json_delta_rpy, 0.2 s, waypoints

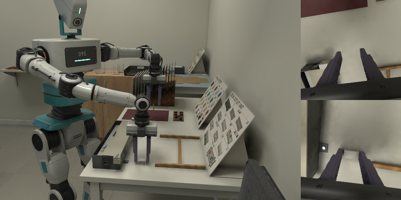R 584 -68 22, 0 0 -100, 85 52 0, 42. L 375 327 155, 0 0 -100, 87 49 0, 46. Base. Camera 1223 -912 579, -56 79 -26, 81 58 1

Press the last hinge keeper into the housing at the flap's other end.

{"right": {"position": {"x": 0.1, "y": -0.1, "z": 0.1}, "rotation": {"roll": 0.0, "pitch": 0.0, "yaw": 0.1}, "grip": 0.20}, "base": {"forward": 0.2, "left": 0.0, "turn_left": 0.0}}
